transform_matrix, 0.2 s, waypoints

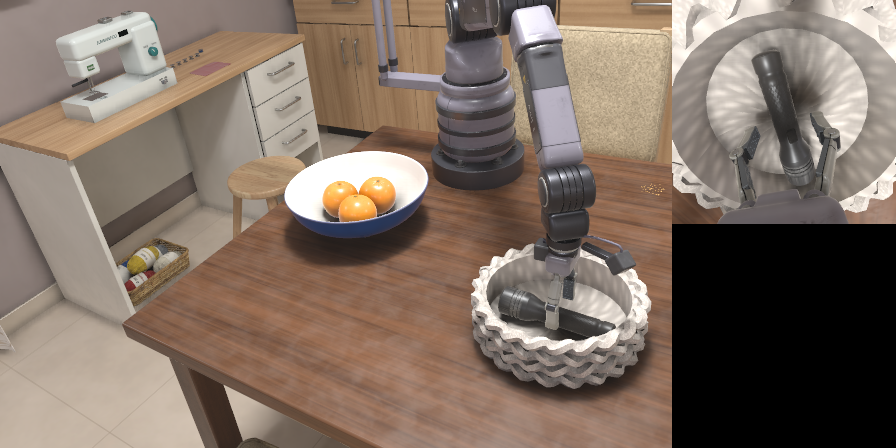R 440 336 51, -1 0 -100, 100 1 -1, 61. Camera 1157 557 678, -64 -56 -52, -58 80 -15
matrix: -0.006 1.000 -0.005 0.440 1.000 0.006 0.002 0.336 0.002 -0.005 -1.000 0.051; gripper: 0.061

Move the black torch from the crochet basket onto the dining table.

matrix: -0.007 1.000 -0.004 0.440 1.000 0.007 0.004 0.336 0.004 -0.004 -1.000 0.034
